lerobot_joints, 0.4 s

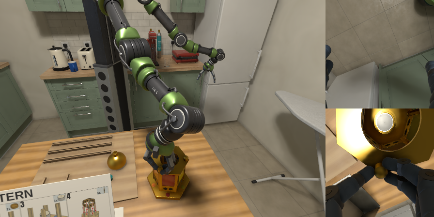R joints 41 48 32 -27 -109 -45, 490 -645 1020, 0 0 -100, 100 2 0, 11, tips 0 -16 145, 12 12 145, -12 13 145. L joints 18 37 40 -13 -116 -19, 568 398 953, 0 0 -100, -100 0 0, 126, tips 0 75 145, 12 -74 147, -12 -74 147. Torso joints 821. Base. Camera 601 -965 1484, -26 80 -54, 95 31 1
{"right_j1.pos": 41.4, "right_j2.pos": 48.2, "right_j3.pos": 32.0, "right_j4.pos": -27.5, "right_j5.pos": -109.5, "right_j6.pos": -44.9, "right_grip.pos": 9, "right_thumb_x.pos": 0.0, "right_thumb_y.pos": -15.7, "right_thumb_z.pos": 144.7, "right_index_x.pos": 11.5, "right_index_y.pos": 12.1, "right_index_z.pos": 145.2, "right_middle_x.pos": -11.5, "right_middle_y.pos": 12.6, "right_middle_z.pos": 145.3, "left_j1.pos": 17.8, "left_j2.pos": 37.3, "left_j3.pos": 40.4, "left_j4.pos": -12.7, "left_j5.pos": -115.7, "left_j6.pos": -19.4, "left_grip.pos": 100, "left_thumb_x.pos": 0.0, "left_thumb_y.pos": 75.2, "left_thumb_z.pos": 145.4, "left_index_x.pos": 11.5, "left_index_y.pos": -74.1, "left_index_z.pos": 146.5, "left_middle_x.pos": -11.5, "left_middle_y.pos": -74.1, "left_middle_z.pos": 146.5, "t1.pos": 820.9, "forward.pos": 0.0, "left.pos": 0.0, "turn_left.pos": 0.0}

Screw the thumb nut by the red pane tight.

{"right_j1.pos": 41.5, "right_j2.pos": 48.7, "right_j3.pos": 31.1, "right_j4.pos": -27.0, "right_j5.pos": -109.8, "right_j6.pos": -44.0, "right_grip.pos": 13, "right_thumb_x.pos": 0.0, "right_thumb_y.pos": -18.6, "right_thumb_z.pos": 144.7, "right_index_x.pos": 11.5, "right_index_y.pos": 14.7, "right_index_z.pos": 145.2, "right_middle_x.pos": -11.5, "right_middle_y.pos": 15.0, "right_middle_z.pos": 145.3, "left_j1.pos": 17.8, "left_j2.pos": 37.1, "left_j3.pos": 40.7, "left_j4.pos": -12.7, "left_j5.pos": -115.8, "left_j6.pos": -19.4, "left_grip.pos": 100, "left_thumb_x.pos": 0.0, "left_thumb_y.pos": 75.2, "left_thumb_z.pos": 145.4, "left_index_x.pos": 11.5, "left_index_y.pos": -74.1, "left_index_z.pos": 146.5, "left_middle_x.pos": -11.5, "left_middle_y.pos": -74.1, "left_middle_z.pos": 146.5, "t1.pos": 820.9, "forward.pos": 0.2, "left.pos": 0.0, "turn_left.pos": 0.0}
